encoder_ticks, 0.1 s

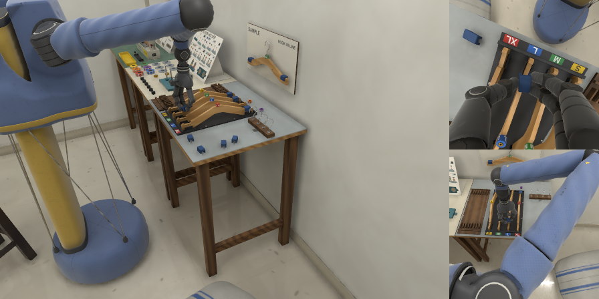R joints 106 36 -117 127 -71 4 68, 571 -158 918, -6 -3 -100, -34 94 -1, 18, tips 0 -20 176, 15 21 178, -15 21 178. Torso joints 711. Base. Camera 153 -1671 1651, 32 78 -54, 91 -40 -4
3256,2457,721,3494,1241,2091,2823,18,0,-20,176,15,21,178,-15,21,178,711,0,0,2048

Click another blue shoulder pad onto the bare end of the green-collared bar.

3230,2409,748,3487,1246,2104,2999,3,0,-2,168,15,6,173,-15,5,172,711,0,0,2048
